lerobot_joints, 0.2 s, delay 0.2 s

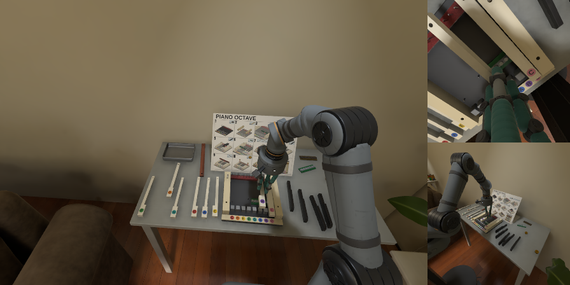R joints 45 -63 33 104 -12 50 5, 523 5 114, 0 1 -100, -2 -100 -1, 20. Torso joints 738. Base. Camera 23 175 800, 74 6 -67, 8 -100 0
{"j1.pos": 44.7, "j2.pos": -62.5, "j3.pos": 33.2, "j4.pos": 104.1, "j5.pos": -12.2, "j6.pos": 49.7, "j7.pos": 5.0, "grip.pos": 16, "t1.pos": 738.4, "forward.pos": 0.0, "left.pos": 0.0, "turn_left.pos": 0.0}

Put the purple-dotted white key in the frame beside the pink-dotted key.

{"j1.pos": 47.5, "j2.pos": -62.0, "j3.pos": 37.2, "j4.pos": 105.3, "j5.pos": -10.4, "j6.pos": 43.5, "j7.pos": 2.8, "grip.pos": 10, "t1.pos": 738.6, "forward.pos": 0.0, "left.pos": 0.0, "turn_left.pos": 0.0}
